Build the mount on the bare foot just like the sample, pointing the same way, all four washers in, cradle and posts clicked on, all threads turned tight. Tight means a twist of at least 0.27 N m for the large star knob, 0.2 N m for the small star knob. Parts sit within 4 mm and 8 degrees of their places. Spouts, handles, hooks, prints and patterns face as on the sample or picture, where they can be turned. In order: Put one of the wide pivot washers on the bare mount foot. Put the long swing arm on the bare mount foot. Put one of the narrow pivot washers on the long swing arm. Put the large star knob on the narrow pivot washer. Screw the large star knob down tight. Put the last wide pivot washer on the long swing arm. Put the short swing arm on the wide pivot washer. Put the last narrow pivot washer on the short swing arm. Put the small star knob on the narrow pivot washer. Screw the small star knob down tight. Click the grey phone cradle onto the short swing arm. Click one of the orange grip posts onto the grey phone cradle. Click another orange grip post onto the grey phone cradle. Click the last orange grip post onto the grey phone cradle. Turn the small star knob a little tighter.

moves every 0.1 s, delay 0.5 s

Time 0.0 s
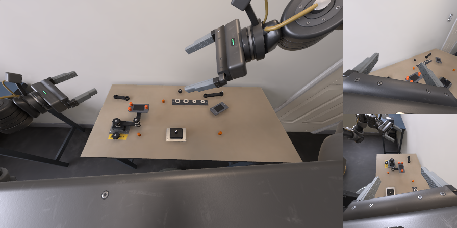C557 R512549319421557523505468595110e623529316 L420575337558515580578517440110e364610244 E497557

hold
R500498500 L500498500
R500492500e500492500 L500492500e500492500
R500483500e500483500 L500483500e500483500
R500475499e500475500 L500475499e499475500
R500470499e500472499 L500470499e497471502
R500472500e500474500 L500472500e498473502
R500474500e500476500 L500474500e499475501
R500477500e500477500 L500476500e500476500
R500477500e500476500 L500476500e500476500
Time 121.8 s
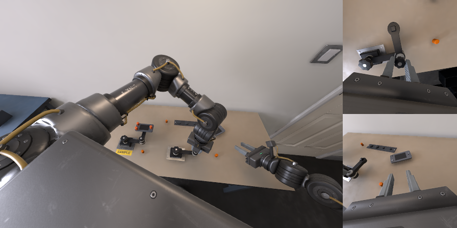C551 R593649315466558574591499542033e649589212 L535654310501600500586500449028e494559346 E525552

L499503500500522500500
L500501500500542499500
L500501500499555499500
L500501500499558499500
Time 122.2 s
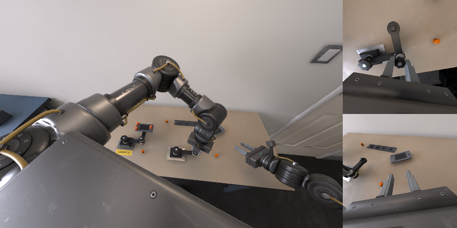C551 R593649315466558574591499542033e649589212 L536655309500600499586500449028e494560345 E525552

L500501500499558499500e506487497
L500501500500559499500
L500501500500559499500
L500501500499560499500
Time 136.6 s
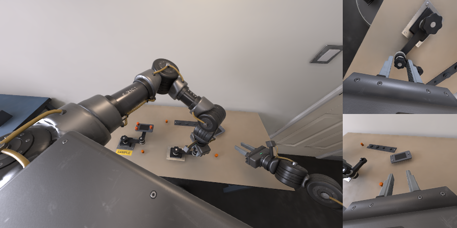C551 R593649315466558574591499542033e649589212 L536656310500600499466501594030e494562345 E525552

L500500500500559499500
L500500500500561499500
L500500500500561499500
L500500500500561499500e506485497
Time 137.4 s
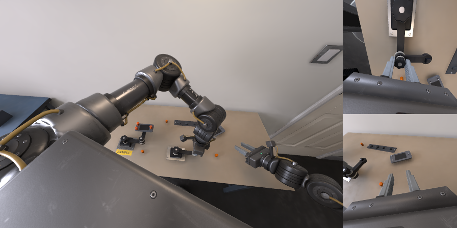C551 R593649315466558574591499542033e649589212 L536656310500600499539501592028e496558345 E525552

L500500500500561499500
L500500500500561499500e504494497
L500500500500561499500
L500500500499560498500
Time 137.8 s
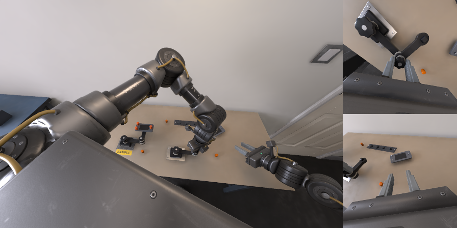C551 R593648315466558574591499542033e649589212 L536656310499600499596501527028e498551343 E525552

L500500500499561498500e497502502
L500500500499561499500
L500500500499561499500e497501503
L500500500499561499500e497501503
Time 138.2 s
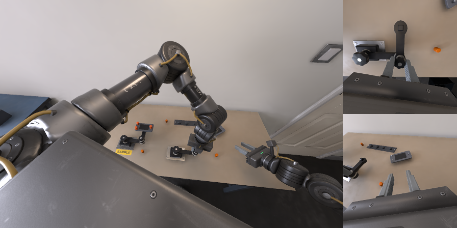C551 R593648315466558574591499542033e649589212 L536656310499600499587501450028e500548342 E525552

L500500500499560499500
L500500500499560499500e498503501
L499500500499561499500
L499500500499560499500e499501500
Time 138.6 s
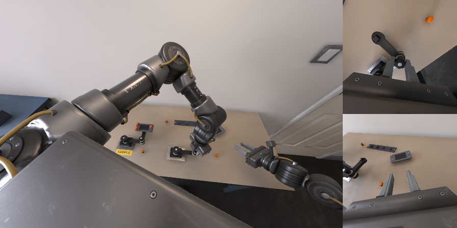C551 R593649315466558574591499542033e649589212 L536656309499600499525500403028e501547341 E525552

L499500500499561500500e499500501
L499500500500561500500
L500500500500560500500e499505501
L500500500500556500500
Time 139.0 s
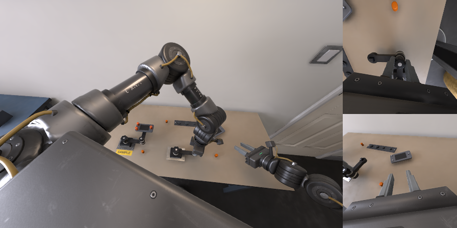C551 R593649315466558574591499542033e649589212 L536657310500600500457499410028e501548341 E525552

L500500500499545499500
L500500500499532499500
L500500500500516500500
hold
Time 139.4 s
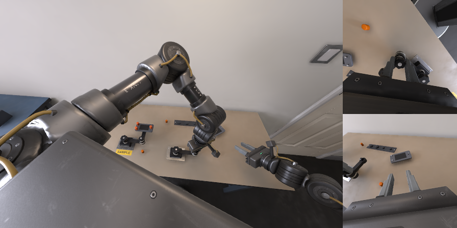C551 R593649315466558574591499542033e649589212 L536656309500600499403500477028e501548341 E525552

hold
L500500500500500499510
hold
hold
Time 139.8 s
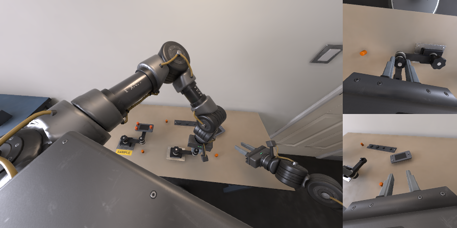C551 R593648315466558574591499542033e649589212 L536656310499600499405500530028e501547341 E525552

L499500500500500500500
L499500500500496500500
L500500500500478501500
L500500500500457501500
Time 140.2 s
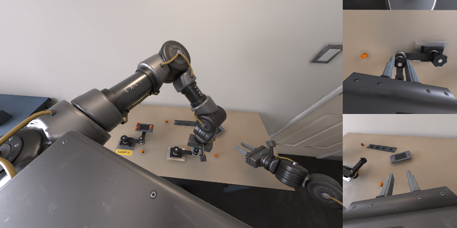C551 R593648315466558574591499542033e649589212 L536656309500600499405500532036e501547341 E525552

L500500500500443501500
L499501501500440500500
L500500501501440500500
L500500500500439501500
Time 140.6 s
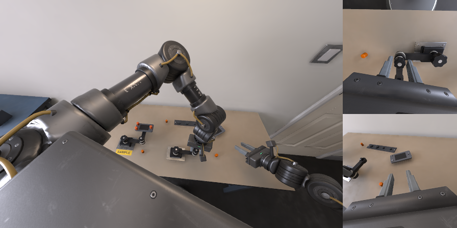C551 R593648315466558574591499542033e649589212 L536656310500600499403500524038e500548342 E525552

L500500500500440501500e496511502
L500500500500439501500
L500500499501440500500
L499500499501440501500
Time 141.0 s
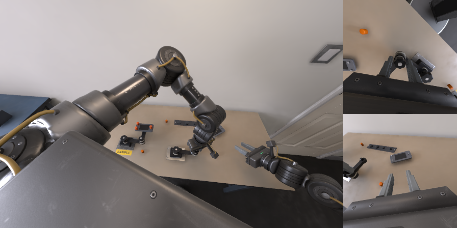C551 R593648315466558574591499542033e649589212 L536656310500600499409499459038e498551343 E525552

L499500500500440501500
L500500500500440501500
L500500500500439500500e497507501
L500500500501439500500e502498499
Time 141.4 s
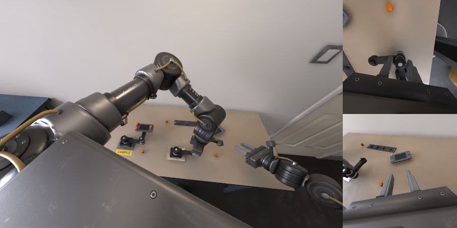C551 R593649315466558574591499542033e649589212 L536657310500600499466499406038e496557344 E525552

L500500500501439501500
L500500499500440501500e500501500
L500500499500440501500e501497500
L500500501500439500500
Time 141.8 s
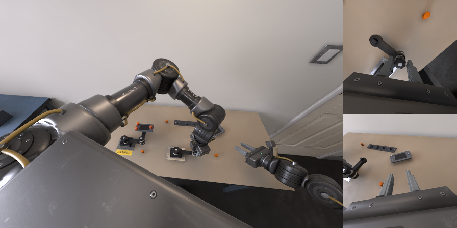C551 R593649315466558574591499542033e649589212 L536657309500600499551499414038e494562345 E525552

L500500500500439501500e498502501
L499500500500439501500e500499500
L500499500500439501500
L500499500500440501500e500500500
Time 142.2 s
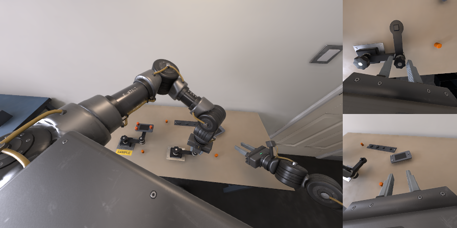C551 R593649315466558574591499542033e649589212 L536657309500600499594500467038e494562345 E525552

L500501499500440501500e501497500
L500500500501440501500
L500500500500440501500e502498499
L500500500500441500500e500499500
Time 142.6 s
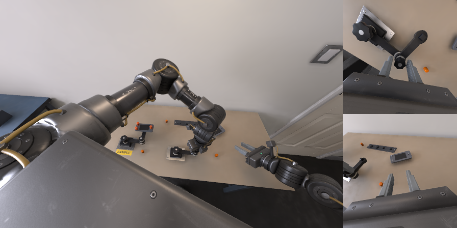C551 R593649315466558574591499542033e649589212 L536657310500600499589501545038e494562345 E525552

L499500501500449500500
L499500500500460500500
L499500500500477500500
hold
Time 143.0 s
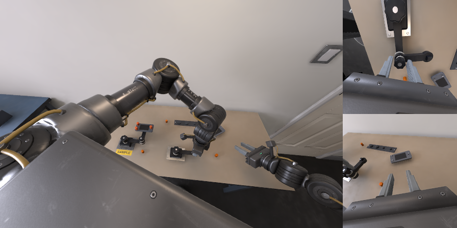C551 R593649315466558574591499542033e649589212 L536657309499600499521501598038e494562345 E525552

hold
L500499500500500500485
hold
hold
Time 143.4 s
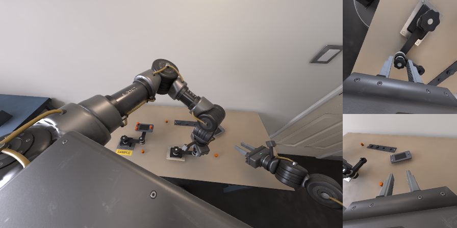C551 R593649315466558574591499542033e649589212 L536657310500600499470501595038e493562345 E525552

L500500500
L500500500500504500500
L500500500500522500500
L500500500500543500494e506488498
L500500500500557500500
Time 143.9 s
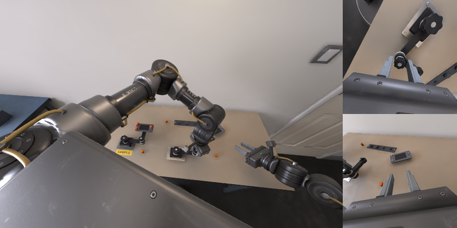C551 R593649315466558574591499542033e649589212 L536657310500600499466501594031e493563346 E525552

L500500500500560499500
L500500500500560499500
L500500500500560499500e506488497
L500500500500561499500
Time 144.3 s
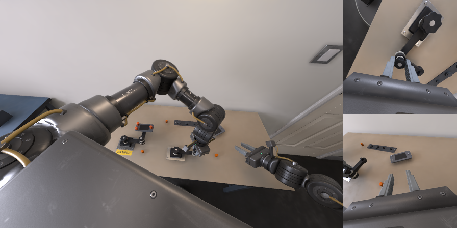C551 R593649315466558574591499542033e649589212 L536657310500600499482501598028e494561345 E525552

L500500500500560499500e507485496
L500500500500561499500
L500500500500561499500
L500500500500561499500
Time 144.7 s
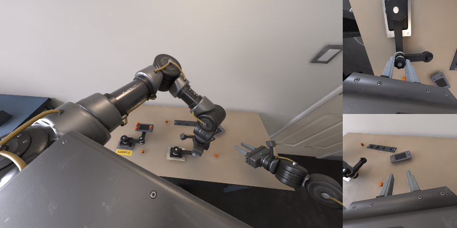C551 R593649315466558574591499542033e649589212 L536656310500600499556501583028e496556344 E525552

L500500500500561499500e507487495
L500500500500561499500e503495498
L500500500500560498500
L500500500499560498500
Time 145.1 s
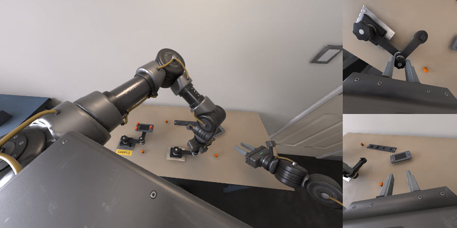C551 R593649315466558574591499542033e649589212 L536657310499600499598501518028e499552343 E525552

L500500500499561499500e499500501
L499500500499561499500
L499500500499560499500e496504503
L499500500499561499500
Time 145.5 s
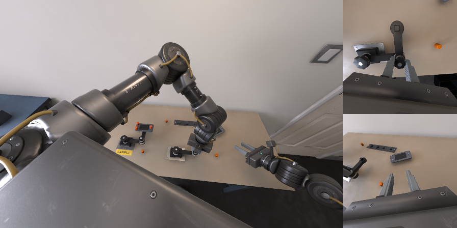C551 R593648315466558574591499542033e649589212 L536656310499600499587501450028e501548342 E525552

L499500500499560499500e500501499
L499500500499560499500e498503501
L499500500500561500500
L499501500500561500500e499503502
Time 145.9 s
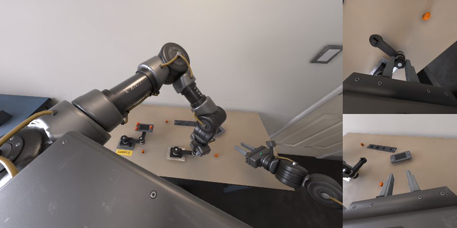C551 R593649315466558574591499542033e649589212 L536657310500600499516499401028e500548342 E525552

L499500500500561499500
L499500500499561499500e499501500
L500501500499560499500e498502502
L500500500500551499500
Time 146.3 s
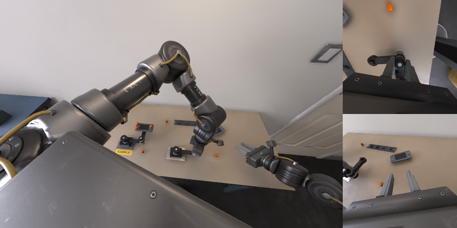C551 R593648315466558574591499542033e649589212 L536656310500600499449499414028e500547342 E525552

L500500501500539499500
L500500500500523500500
hold
hold
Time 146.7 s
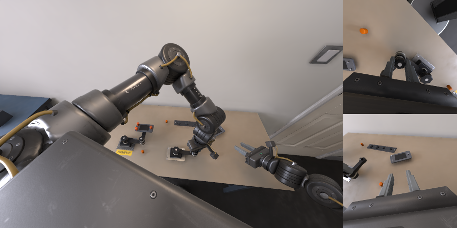C551 R593649315466558574591499542033e649589212 L536657309500600499403500476028e500548342 E525552

hold
L500500500500500500510
L500500500500500500509
hold
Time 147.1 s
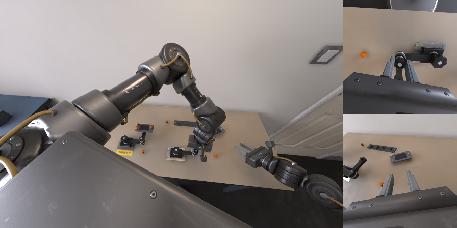C551 R593649315466558574591499542033e649590212 L536658310499600499405500530028e501548341 E525552

hold
L499500500500492500500
L499500500500471500500
L499500500500452500500
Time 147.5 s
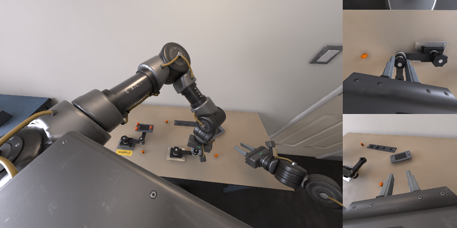C551 R593649315466558574591499542033e649590212 L536658309499600499405500532028e501548341 E525552

L500500500500442500500
L500500501500440501500
L500500500500440501500
L500500500500439501500
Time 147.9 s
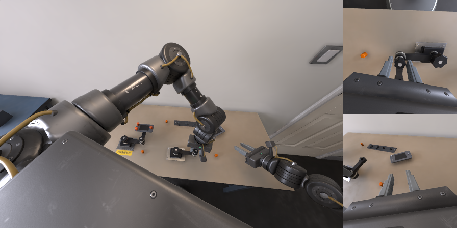C551 R593649315466558574591499542033e649590212 L536658310499600499403500526037e501548341 E525552

L500500500501439501500
L500500500501439501500
L500500499500439501500e496510502
L500500500500440500500
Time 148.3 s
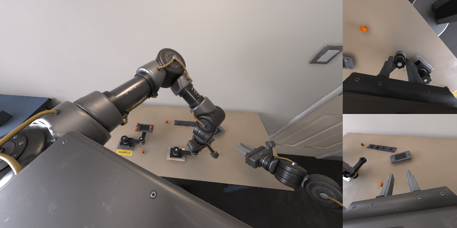C551 R593649315466558574591499542033e649590212 L536658310500600499411499454037e498553343 E525552

L499500500500439500500
L500500500501440501500
L499500500500440501500e501502499
L500500500500440501500
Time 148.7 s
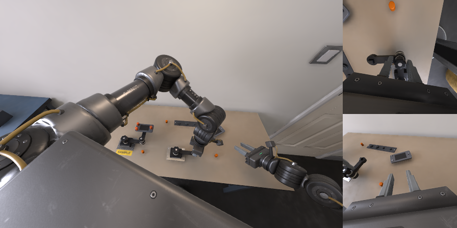C551 R593649315466558574591499542033e649589212 L536657310500600499481499402037e495559345 E525552

L500500500500439501500e498501501
L500500499500439501500e500499500
L500500500501439501500e502498499
L500500500501440501500
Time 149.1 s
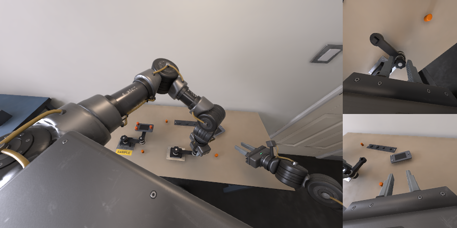C551 R593648315466558574591499542033e649589212 L536657309500600499557499418037e494562345 E525552

L500500499500439501500e502499499
L500500500500440500500e501496500
L500499501500440500500
L499500500500440501500e500500500
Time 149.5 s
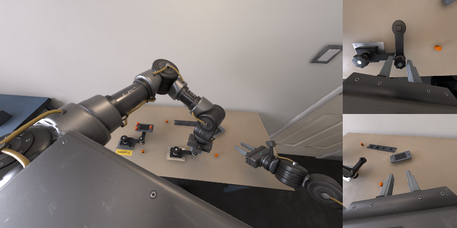C551 R593649315466558574591499542033e649589212 L536657310500600499596500473037e493563345 E525552

L499500500500440501500e500500500
L500500500500440501500e502498499
L500500499500439501500e502498499
L500500500500442501500
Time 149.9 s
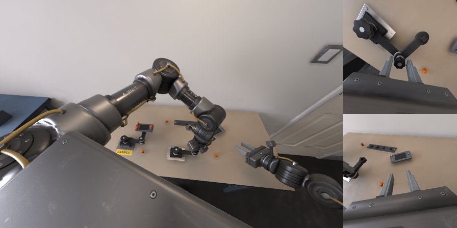C551 R593649315466558574591499542033e649589212 L536657310500600499581501558037e494562345 E525552

L500500500500452500500
L499500500500466500500e497505501
L500500500500482500500
hold
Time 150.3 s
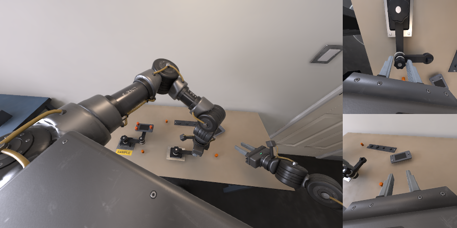C551 R593649315466558574591499542033e649589212 L536657310500600499515501599037e494562345 E525552

L500500500500499500500
L500499500500500500486
hold
hold
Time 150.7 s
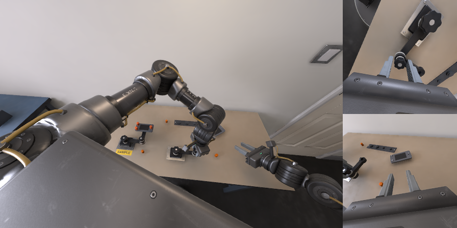C551 R593649315466558574591499542033e649589212 L536657309500600499468501595037e493563345 E525552

hold
L500500500500508500500
L500500500500529500493
L500500500500548499504
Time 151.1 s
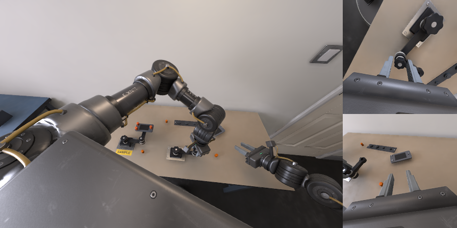C551 R593649315466558574591499542033e649589212 L536657310500600499466501594029e493563345 E525552

L500500500500558499500e506487498
L500500500500560499500
L500500500500561499500
L500500500500560499500
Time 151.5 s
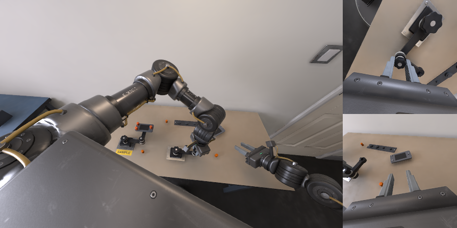C551 R593649315466558574591499542033e649589212 L536657310500600499472501596028e493563345 E525552

L500500500500560499500e506486497
L500500500500561499500
L500500500500561499500
L500500500500561499500e507487496
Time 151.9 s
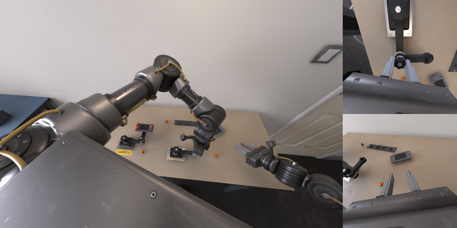C551 R593649315466558574591499542033e649589212 L536657310500600499544501590028e495559345 E525552

L500500500500560499500
L500500500500560498500
Re500500499 L500500500500560498500e501496499
L500500500499561499500
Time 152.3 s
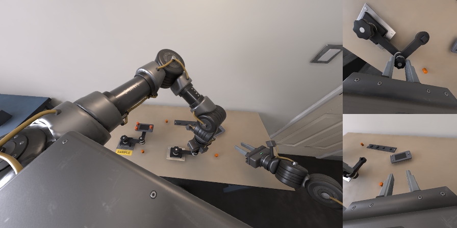C551 R593648315466558574591499542033e649589212 L536657310499600499598501521028e498553343 E525552

L500500500499561499500e498501502
L500500500499561499500e498501502
L500500500499560499500
L500501500499560499500e498501502
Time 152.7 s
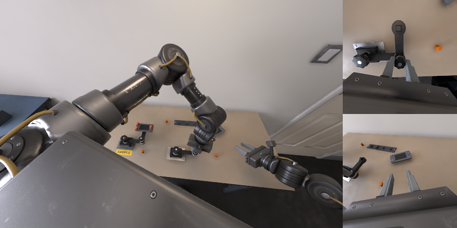C551 R593649315466558574591499542033e649589212 L536657310499600499584500446028e500549342 E525552

L500500500499560499500
L500500500499561499500e497504502
L500501500499561499500e498502502
L500501500499561499500
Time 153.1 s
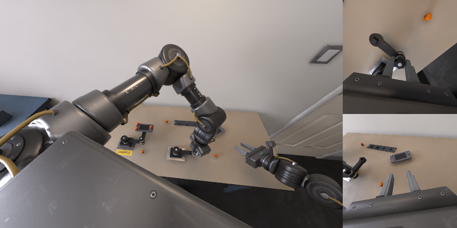C551 R593649315466558574591499542033e649590212 L536658309499600499520500402028e501549341 E525552

L500501500499561499500e499500501
L500501500500561500500e500501501
L500501500500560499500
L500501500500557499500e499502501
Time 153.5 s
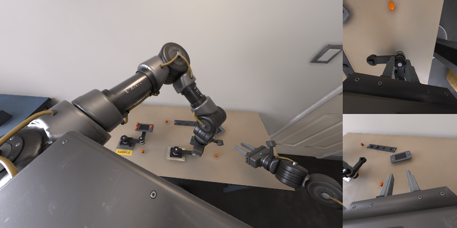C551 R593649315466558574591499542033e649589212 L536657310500600499444499417028e500549342 E525552

L500501500500548499500
L500500500500535499500
L500500500500519500500
L500500500500507500500
